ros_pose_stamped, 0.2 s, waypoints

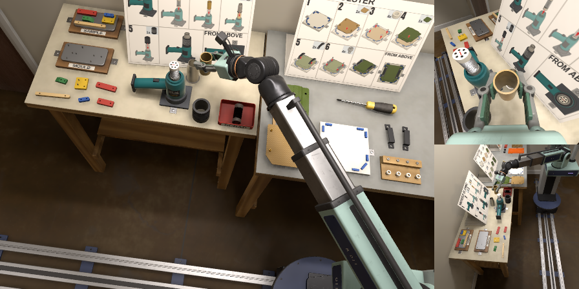R 621 -656 959, 73 -41 -54, -49 -87 0, 35. Base. Camera 566 11 1860, -2 -40 -92, -99 -12 7
pose: {position: {x: 0.6206, y: -0.6565, z: 0.9593}, orientation: {x: 0.849, y: -0.225, z: 0.463, w: 0.121}}
gripper: {position: 0.0345}
base: {forward: 0.0000, left: 0.0000, turn_left: 0.000}

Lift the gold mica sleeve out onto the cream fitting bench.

pose: {position: {x: 0.6070, y: -0.6622, z: 0.8971}, orientation: {x: 0.849, y: -0.227, z: 0.461, w: 0.122}}
gripper: {position: 0.0008}
base: {forward: -0.0001, left: 0.0000, turn_left: 0.000}
